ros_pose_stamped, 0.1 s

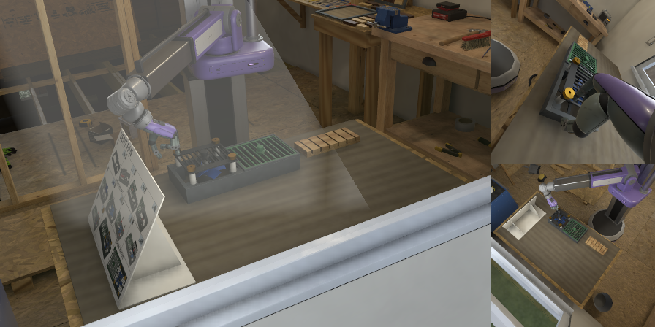R 672 -328 121, 0 0 -100, 0 100 0, 22, tips 15 21 122, 14 78 123, 6 36 87, -9 31 78, -18 32 70. Base. Camera 2174 -436 870, -85 20 -48, 27 96 -7
pose: {position: {x: 0.6720, y: -0.3284, z: 0.1213}, orientation: {x: 0.002, y: 1.000, z: -0.001, w: 0.000}}
gripper: {position: 0.0216}
thumb: {thumb_x: 0.0152, thumb_y: 0.0206, thumb_z: 0.1218}
index: {index_x: 0.0136, index_y: 0.0782, index_z: 0.1228}
middle: {middle_x: 0.0063, middle_y: 0.0362, middle_z: 0.0868}
ring: {ring_x: -0.0087, ring_y: 0.0315, ring_z: 0.0785}
little: {little_x: -0.0177, little_y: 0.0320, little_z: 0.0700}
base: {forward: 0.0000, left: 0.0000, turn_left: 0.000}

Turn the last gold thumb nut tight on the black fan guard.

pose: {position: {x: 0.6640, y: -0.3378, z: 0.1210}, orientation: {x: 0.001, y: 1.000, z: -0.002, w: 0.000}}
gripper: {position: 0.0183}
thumb: {thumb_x: 0.0152, thumb_y: 0.0207, thumb_z: 0.1218}
index: {index_x: 0.0146, index_y: 0.0702, index_z: 0.1228}
middle: {middle_x: 0.0062, middle_y: 0.0365, middle_z: 0.0864}
ring: {ring_x: -0.0091, ring_y: 0.0309, ring_z: 0.0770}
little: {little_x: -0.0174, little_y: 0.0323, little_z: 0.0709}
base: {forward: -0.0002, left: 0.0001, turn_left: 0.000}
